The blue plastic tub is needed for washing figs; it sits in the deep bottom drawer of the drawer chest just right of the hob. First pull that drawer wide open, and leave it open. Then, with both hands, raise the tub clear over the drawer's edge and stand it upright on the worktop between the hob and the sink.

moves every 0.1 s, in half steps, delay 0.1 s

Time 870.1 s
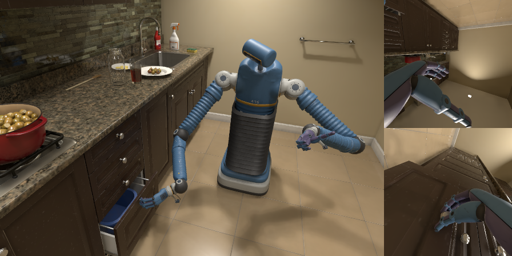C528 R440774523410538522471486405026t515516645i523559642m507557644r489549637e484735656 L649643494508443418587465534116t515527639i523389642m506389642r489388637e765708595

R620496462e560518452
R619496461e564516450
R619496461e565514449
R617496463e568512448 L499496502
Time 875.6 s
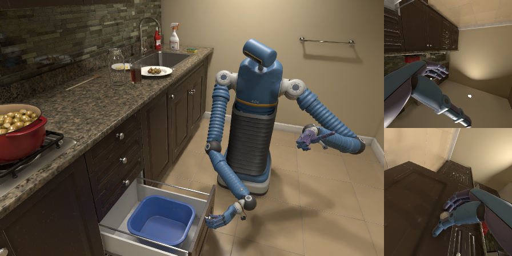C528 R533774495410538522471486405056t515505644i523577642m506577642r489577638e542738619 L649643494508443418587465533116t515527639i523389642m506389642r489388637e765708595

R546438489494504495500e515472469 L473520510514498508500t500496502i500505500m500505500r500505500
R524412491489510492500e495464466 L447542518526496515500t500493502i500508500m500508500r500508500
R501398498486514489500e475464469 L432556522534496518500t500491502i500510500m500510500r500510500
R476390502482516487500e465468477 L433558520536496519500t500489501i500511500m500511500r500511500
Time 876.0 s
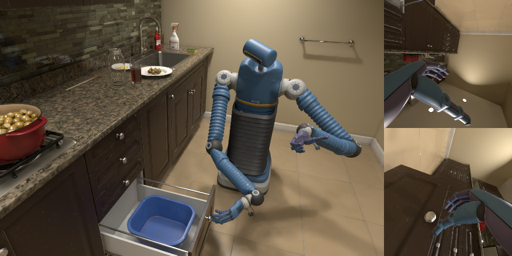C528 R541761493413543523467483407056t515505644i523577642m506577642r489577638e543733615 L642650496513454412589467531112t515522640i523396642m506396642r490395637e758712592

R447400508482516487500 L435556521537496517500t500491503i500511500m500511500r500511500
R426420510482516487500 L436556520535494516500t500489501i500510500m500511500r500511500
R431452509481518486500 L434556518534494518500t500489500i500510500m500511500r500510500
R450474507476522482500 L431558519536496519500t500489498i500511500m500511500r500510500
